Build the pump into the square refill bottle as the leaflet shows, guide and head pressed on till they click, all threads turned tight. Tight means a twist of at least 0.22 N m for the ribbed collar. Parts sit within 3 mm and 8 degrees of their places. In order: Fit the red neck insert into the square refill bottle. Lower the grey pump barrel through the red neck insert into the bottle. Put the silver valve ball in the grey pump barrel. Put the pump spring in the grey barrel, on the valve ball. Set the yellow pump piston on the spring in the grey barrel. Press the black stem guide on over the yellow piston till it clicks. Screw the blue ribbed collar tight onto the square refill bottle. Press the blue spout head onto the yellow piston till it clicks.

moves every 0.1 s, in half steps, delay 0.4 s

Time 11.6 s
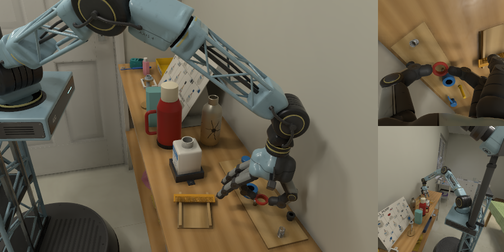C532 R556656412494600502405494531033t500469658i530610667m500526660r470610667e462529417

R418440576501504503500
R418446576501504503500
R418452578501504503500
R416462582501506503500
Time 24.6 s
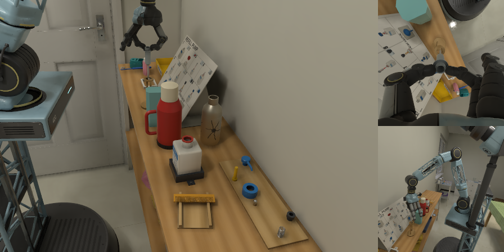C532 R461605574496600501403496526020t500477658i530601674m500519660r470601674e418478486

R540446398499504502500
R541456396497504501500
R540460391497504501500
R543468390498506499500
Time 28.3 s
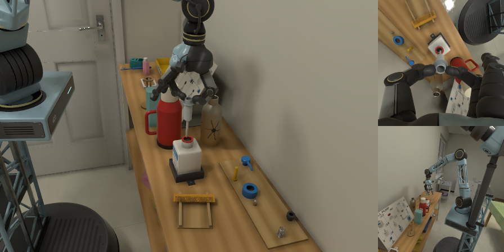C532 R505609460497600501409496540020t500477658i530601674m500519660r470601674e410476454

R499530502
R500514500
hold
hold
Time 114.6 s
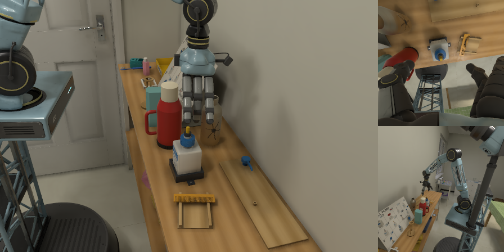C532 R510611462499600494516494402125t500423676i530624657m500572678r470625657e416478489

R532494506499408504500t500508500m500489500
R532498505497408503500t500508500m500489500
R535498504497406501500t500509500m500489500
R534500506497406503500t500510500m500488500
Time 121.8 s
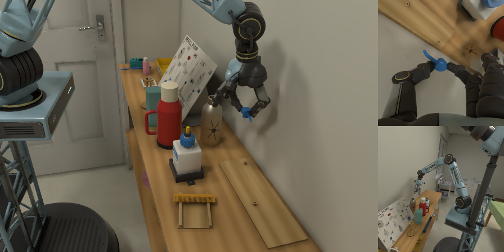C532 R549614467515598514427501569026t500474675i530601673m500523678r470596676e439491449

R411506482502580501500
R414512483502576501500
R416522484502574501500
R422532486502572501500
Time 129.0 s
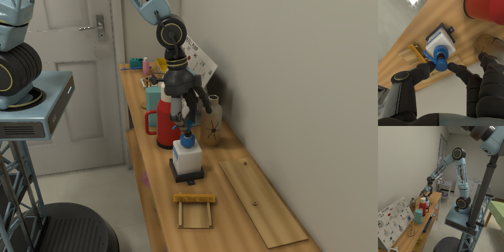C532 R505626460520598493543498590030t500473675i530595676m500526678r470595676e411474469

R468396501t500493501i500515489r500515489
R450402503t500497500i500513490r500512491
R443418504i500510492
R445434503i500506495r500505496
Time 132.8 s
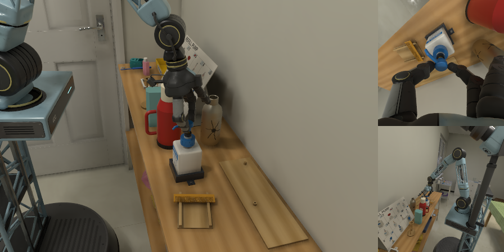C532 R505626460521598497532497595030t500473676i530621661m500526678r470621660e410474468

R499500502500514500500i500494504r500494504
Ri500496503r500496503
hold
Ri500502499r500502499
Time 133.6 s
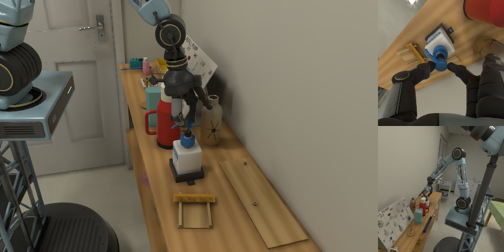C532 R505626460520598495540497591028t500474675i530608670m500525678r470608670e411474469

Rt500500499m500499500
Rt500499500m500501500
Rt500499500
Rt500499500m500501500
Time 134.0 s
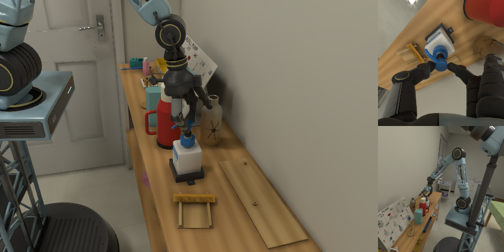C532 R505626460520598495540497591028t500474675i530609670m500525678r470608670e411474469

R498498499t500499500m500501500
R498480499t500494500i500501499m500505500r500501499
R498454499t500491500i500508494m500509500r500508494
R494422500t500488500i500509493m500511500r500512491
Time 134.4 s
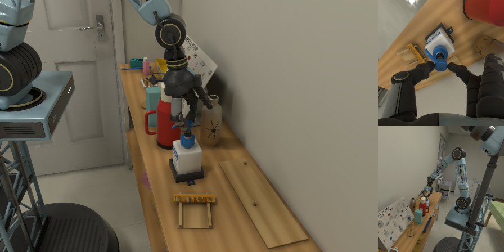C532 R505626460520598495541497591031t500473675i530609670m500526678r470608670e411474469

R487402501t500490500i500511492m500509500
R467396503i500510492r500509492
R450402503r500506495
R444418503i500505496r500505496
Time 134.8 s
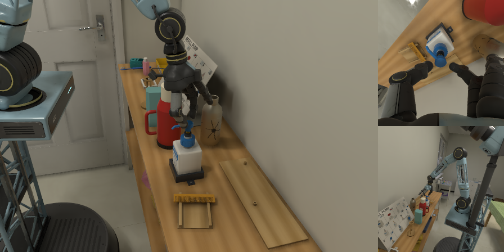C532 R505620460520598495541497591042t500467675i530612667m500532678r470612668e407473470

R447434504
R460454504
R471470502i500502498
R487486500i500502498
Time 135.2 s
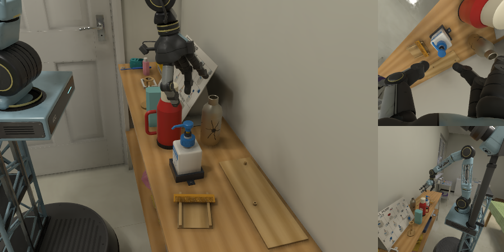C532 R498600461521598495541496591057t500459675i530623659m500539678r470620661e389469471

R496496499
hold
hold
Ri500503497
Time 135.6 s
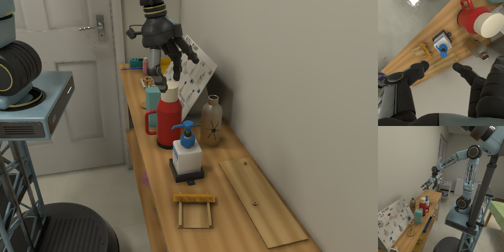C532 R490591461521598495541496591057t500459675i530623659m500539678r470625657e375468473

hold
hold
hold
hold
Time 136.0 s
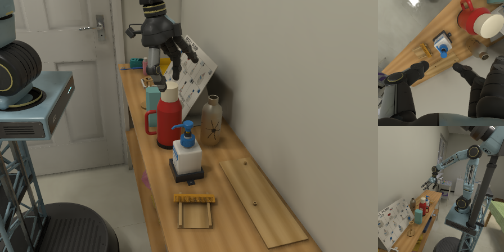C532 R490591461520598495541496591057t500459675i530623659m500539678r470625657e374468473

hold
hold
hold
hold
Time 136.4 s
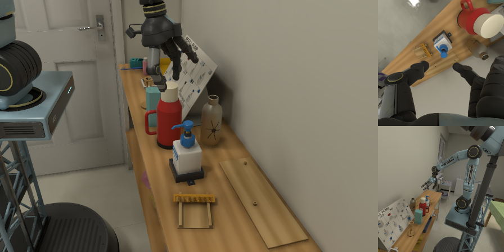C532 R490591461520598495541497591057t500459675i530622659m500539678r470625657e374468473

hold
hold
hold
hold
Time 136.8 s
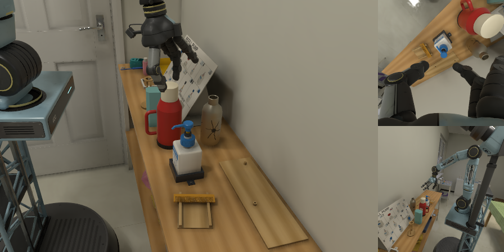C532 R490591461520598495541497591057t500459675i530622659m500539678r470625657e374468473

done
